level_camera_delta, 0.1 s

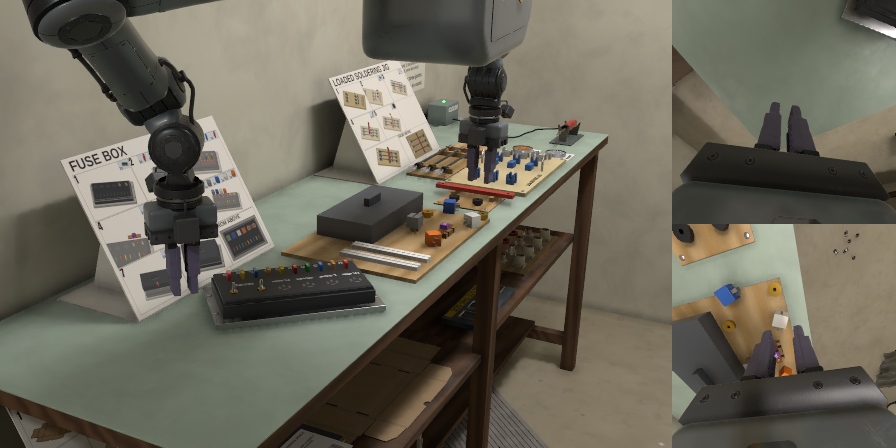R 320 525 1851, 0 100 0, 84 0 -53, 27. L -215 497 1171, 0 100 0, 93 0 37, 14. Base. Camera 649, 0 33 95, 100 -1 0

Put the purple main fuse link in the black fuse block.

R500500500 L501500500500500500500 B513545515
